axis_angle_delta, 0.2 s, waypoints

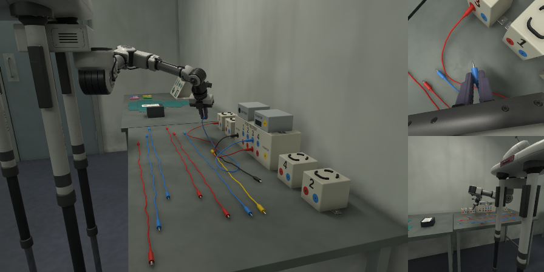R 700 241 931, 23 37 -90, 84 -54 -1, 11. Base. Camera 349 -1072 1239, 25 93 -29, 97 -26 -1

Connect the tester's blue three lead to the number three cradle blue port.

position: 1.6 5.8 0.0; rotation: -0.01 0.00 -1.00 23.8; gripper: 0.0
base: 0.0 0.0 0.0
